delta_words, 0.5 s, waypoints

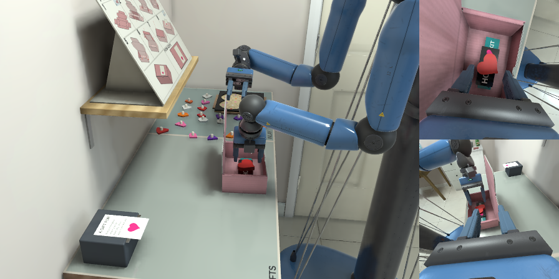R 95 495 1267, -17 40 -90, -98 -4 17, 40. L 126 626 1071, 2 92 38, 100 0 -7, 65. Base. Camera 704, 0 47 88, 100 -1 0

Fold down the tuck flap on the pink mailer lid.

R left 34 up 24 near 40 tipnear 11 ccw 5 tipright 1 L right 52 down 15 near 49 tipaway 2 close 43 B500500500
